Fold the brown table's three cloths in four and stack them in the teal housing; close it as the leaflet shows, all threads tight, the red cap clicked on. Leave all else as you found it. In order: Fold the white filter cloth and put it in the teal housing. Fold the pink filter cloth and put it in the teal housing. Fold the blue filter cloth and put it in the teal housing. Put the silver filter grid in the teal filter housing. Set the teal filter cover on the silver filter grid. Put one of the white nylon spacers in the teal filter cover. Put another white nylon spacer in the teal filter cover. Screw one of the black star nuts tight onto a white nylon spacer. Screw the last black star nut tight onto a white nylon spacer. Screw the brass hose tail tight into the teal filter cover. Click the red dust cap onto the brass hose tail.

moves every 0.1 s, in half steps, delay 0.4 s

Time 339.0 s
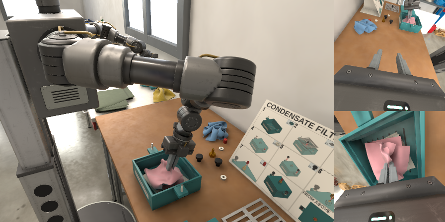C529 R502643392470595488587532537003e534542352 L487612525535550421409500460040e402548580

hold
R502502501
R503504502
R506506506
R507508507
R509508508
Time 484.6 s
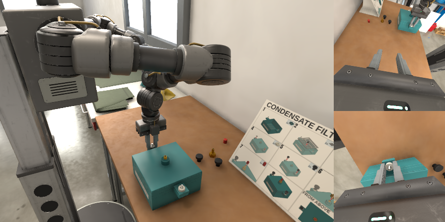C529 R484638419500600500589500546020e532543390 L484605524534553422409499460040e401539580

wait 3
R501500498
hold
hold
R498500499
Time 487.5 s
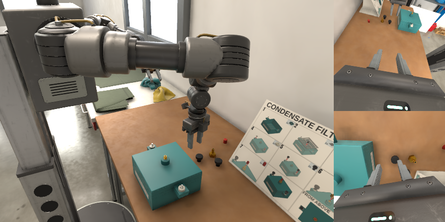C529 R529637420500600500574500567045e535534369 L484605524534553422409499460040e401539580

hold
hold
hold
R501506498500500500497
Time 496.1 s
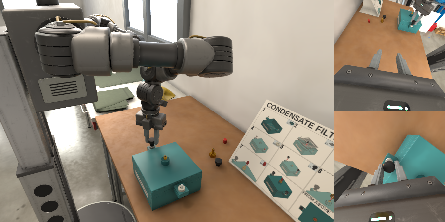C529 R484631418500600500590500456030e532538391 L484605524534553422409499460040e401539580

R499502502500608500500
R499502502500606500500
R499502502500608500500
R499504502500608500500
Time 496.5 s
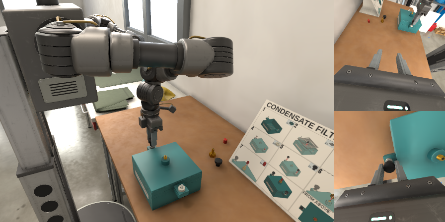C529 R484631418500600500536500407030e532538390 L484605524534553422409499460040e401539580

R499504502500608500500
R499502502500606500500
R499502502500606500500
R499502502500606500500
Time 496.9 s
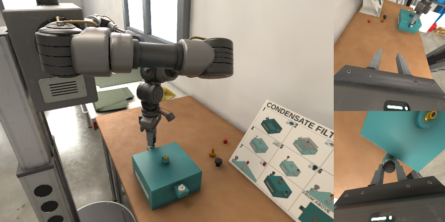C529 R484631418500600500464500407030e532539390 L484605524534553422408499460040e401539580

R499502502500598500500
R499504502500580500500
R499504502500554500500
hold
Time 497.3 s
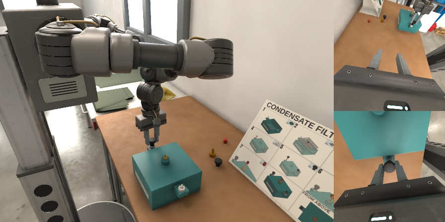C529 R484631418500600500410500456030e532539390 L484605524534553422409499460040e401539580

hold
R499504502500500500500
hold
R500500500500500500510
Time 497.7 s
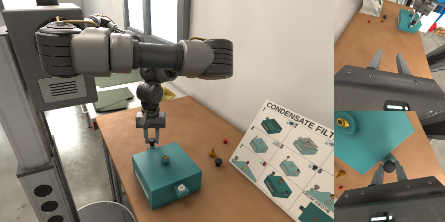C529 R484631418500600500400500503030e532539390 L484605524534553422409499460040e401539580

R500500500500500500509
Re499486509
hold
R500500500500494500500
R500500500500478500500e501488506
R500500500500456500500
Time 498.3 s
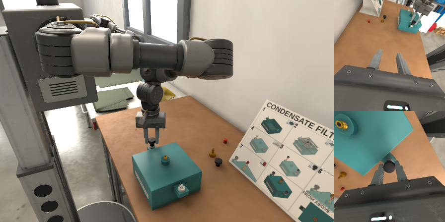C529 R484631418500600500400500504036e532539390 L484605524534553422409499460040e401539580

R500498500500426500500
R500500500499402502500
R500500500500390500500
R500500500500388500500e501498503
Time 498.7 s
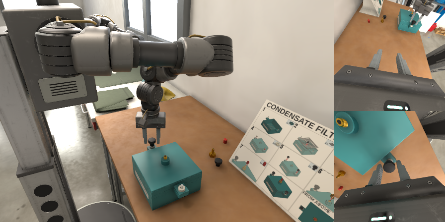C529 R484631418500600500400500499039e532537391 L484605524534553422409499460040e401539580

R498500499500390500500
R500500500500388500500
R500500500500390500500
R500500500500390500500
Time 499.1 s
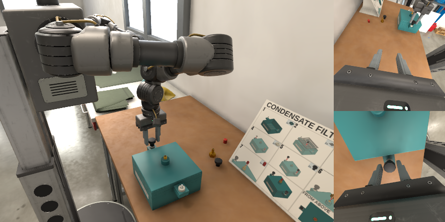C529 R485631418500600500419500441039e532537391 L484605524534553422409499460040e401539580

R499500497500388500500e501502498
R501500498502388501500
R500500500500388500500
R500500500500390500500e500502500
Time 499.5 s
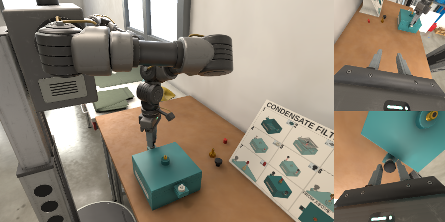C529 R484631418500600500482500402039e532537391 L484605524534553422409499460040e401539580

R500500500500390500500
R500500500500388500500
R500500500500388500500e501502498
R500500500499388502500
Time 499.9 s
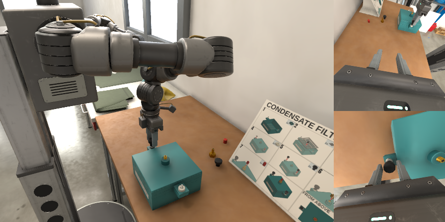C529 R484631418500600500557500418039e532538391 L484605524534553422409499460040e401539580

R500500500499388502500
R500500500502388501500e501498496
R500500500502388501500
R500498500500388500500e498480513
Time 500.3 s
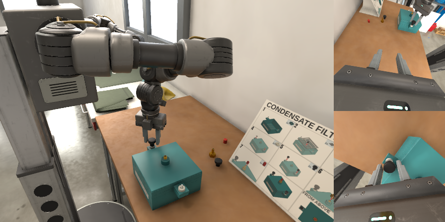C529 R484631418500600500598499480039e532539391 L484605524534553422409499460040e401539580

R498500499500388500500e500478514
R500500500500390500500
R500500500499390502500
R500498500499392502500
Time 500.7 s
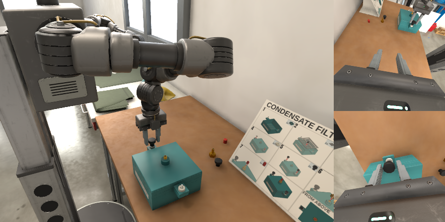C529 R485631418500600500584500554039e532538390 L484605524534553422409499460040e401539580

R501500498500408500500
R501500498500432500500
R500500500500464500500
R497500501500486500500e502496501
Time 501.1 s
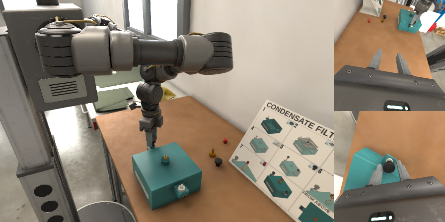C529 R484631418500600500523500597039e532536392 L484605524534553422409499460040e401539580

hold
R500500500
hold
R501500498500500500493
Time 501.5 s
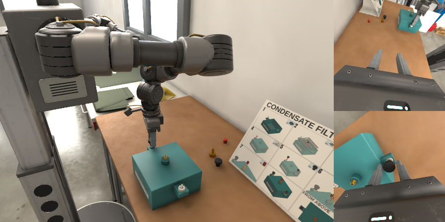C529 R485631418500600499474501596039e532537391 L484605524534553422409499460040e401539580

hold
hold
hold
R500500500500502500493
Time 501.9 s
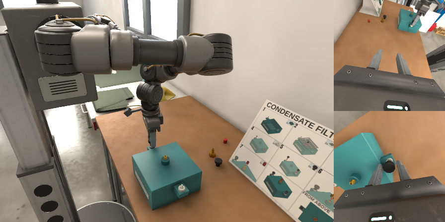C529 R484631418500600500472501596039e532536392 L484605524534553422409499460040e401539580

hold
hold
hold
R500500500500500500493
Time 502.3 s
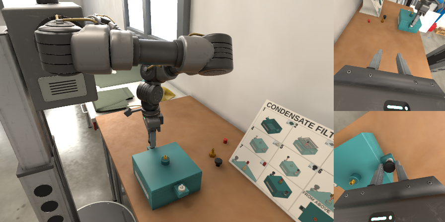C529 R484631418500600500472500596032e532536392 L484605524534553422409499460040e401539580

R500500500500500500504
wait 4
R500500500500510500500
R500500500500532500500
R500502500500560500500
R500502500500584500500
R500504500500598500500
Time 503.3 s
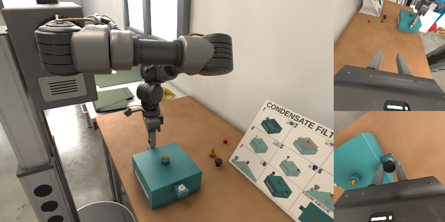C529 R484631418500600500473500596030e532536392 L484605524534553422409499460040e401539580

R500502500500606500500
R500502500500608500500
R500502500500608500500
R500502500500608500500
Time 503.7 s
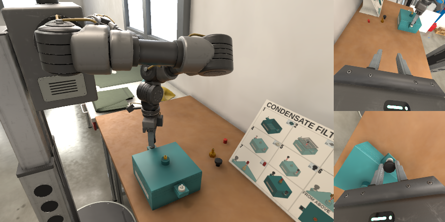C529 R484631418500600500517500598030e532537391 L484605524534553422409499460040e401539580

R500502500500608500500
R500502500498606499500
R500502500498606499500
R500502500500606500500
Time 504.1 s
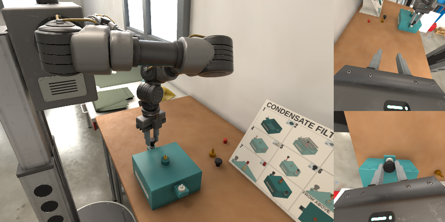C529 R484631418500600500579500561030e532537390 L484605524534553422409499460040e401539580

R500502500501608498500
R500502500501608498500
R502500501500608500500
R502502501498608499500
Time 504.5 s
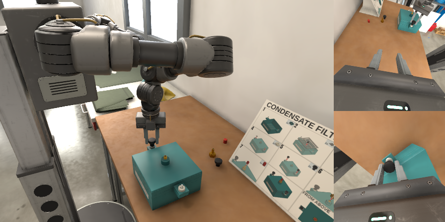C529 R484631418500600499600500493030e532538391 L484605524534553422409499460040e401539580

R502502501498606499500
R502502501498606499500
R502502501498606499500
R500502500498606499500
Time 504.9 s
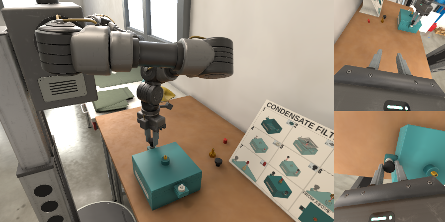C529 R484631418500600500568500427030e532538390 L484605524534553422409499460040e401539580

R500500500498608499500
R500502500498608499500
R500502500498606499500
R500502500498606499500
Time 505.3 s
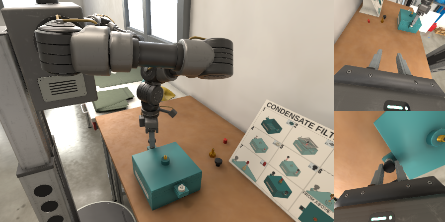C529 R484631418500600500502500400030e532539390 L484605524534553422409499460040e401539580

R500502500500606500500
R500502500500608500500
R500502500500600500500
R500502500500582500500
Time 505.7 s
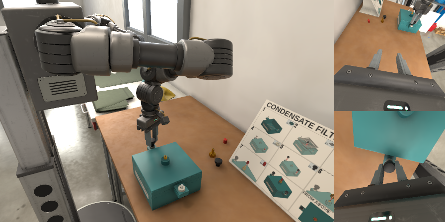C529 R484631418500600500434500424030e532539390 L484605524534553422409499460040e401539580

R500502500500558500500
R500502500500530500500
hold
hold
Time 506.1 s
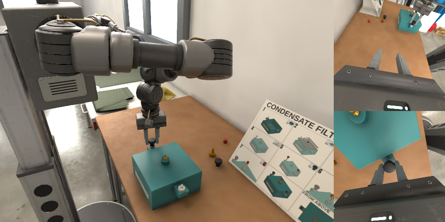C529 R484631418500600500401500485030e532540390 L484605524534553422409499460040e401539580

hold
hold
hold
R500500500
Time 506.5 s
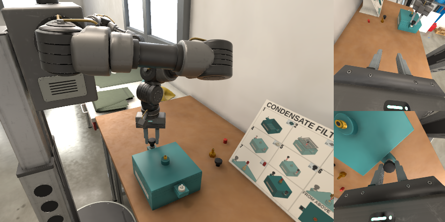C529 R484631418500600500400500504030e532540390 L484605524534553422409499460040e401539580

hold
hold
hold
R500500500500500500517
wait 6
R500500500500482500500
R500500500500436500500
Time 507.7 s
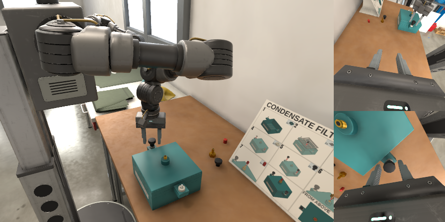C529 R484632418500600500400500504047e532540390 L484605524534553422409499460040e401539580

R498500499500394500500
R499500497500372500500
R500500500500370500500
R502500501500370500500
R500500500500370500500
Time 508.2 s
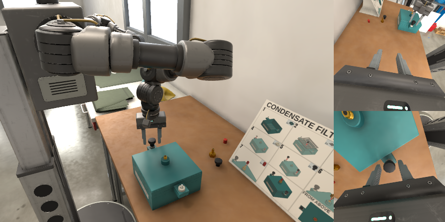C529 R484632418500600500403500477047e532540390 L484605524534553422409499460040e401539580

R498500499500370500500
R498500499499372502500
R500500500499370502500
R502500501502370501500
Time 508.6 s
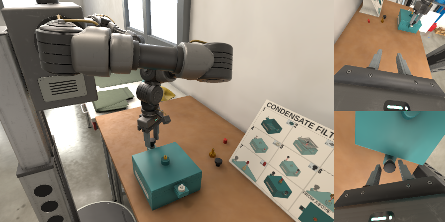C529 R485632418501600500457500410047e532541389 L484605524534553422409499460040e401539580

R500500500502370501500
R500500500500370500500
R500500500500370500500
R500500500500388500500
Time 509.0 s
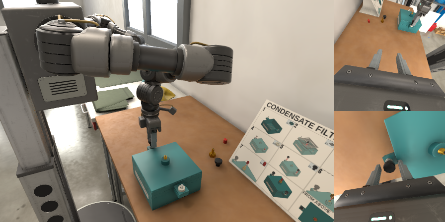C529 R484632418500600499544499410047e532543388 L484605524534553422409499460040e401539580

R499500497500434500500
hold
R500500500
hold
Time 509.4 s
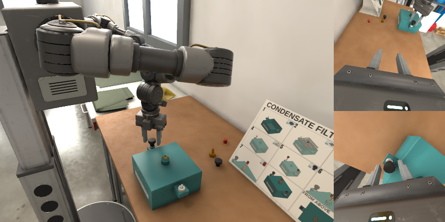C529 R484632418500600500599500486047e532544387 L484605524534553422409499460040e401539580

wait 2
R500498500500500500495
hold
R500500500500500500495
hold
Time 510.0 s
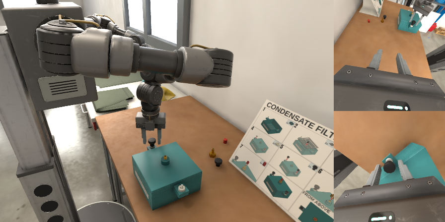C529 R484632418500600500600500496047e532545387 L484605524534553422409499460040e401539580

R500500500500500500495
hold
R500500500500500500495
hold
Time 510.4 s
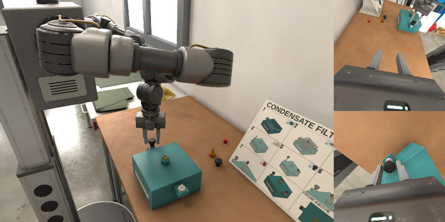C529 R484631418500600500600500496037e532544387 L484605524534553422409499460040e401539580

R501500498500500500495
hold
R501500498500500500495
hold
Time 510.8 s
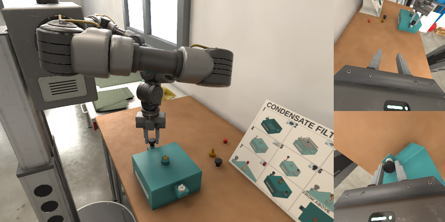C529 R484631418500600500600500496031e532544387 L484605524534553422409499460040e401539580

hold
R498500499
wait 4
R500500500500510500500
R500500500500524500500
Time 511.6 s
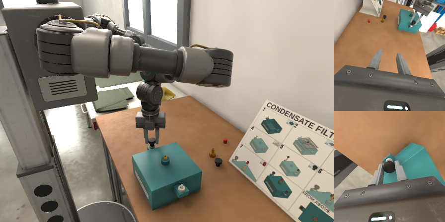C529 R484631418500600500600500496030e532544388 L484605524534553422409499460040e401539580

R500500500500532500500
R500500500500534500500
R500500500500534500500
R500500500500532500500
R500500500500532500500
